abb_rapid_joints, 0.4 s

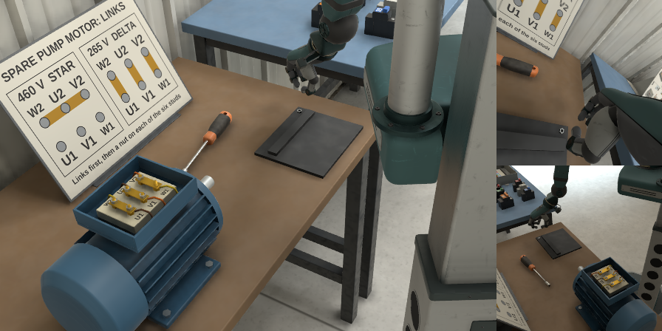R joints -31 62 109 -27 1, 500 282 71, -1 0 -100, 86 51 -1, 6, tips 18 32 106, 18 62 108, 7 43 74. Torso joints 774. Base. Camera -720 336 868, 77 5 -64, 1 -100 -6
MoveAbsJ [-31.0,61.9,108.8,-27.3,0.7], vmax, fine, tool0;
g_MoveTo 6.2;
Set_thumb [18.0,31.7,106.5];
Set_index [18.0,62.4,107.6];
Set_middle [6.5,43.3,73.9];
Set_torso [774.1];
Set_base [0.0,0.0,0.0];

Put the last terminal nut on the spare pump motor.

MoveAbsJ [-30.0,66.7,105.3,-29.0,0.0], vmax, fine, tool0;
g_MoveTo 6.0;
Set_thumb [18.1,31.2,106.4];
Set_index [18.3,61.7,107.6];
Set_middle [6.5,43.4,73.7];
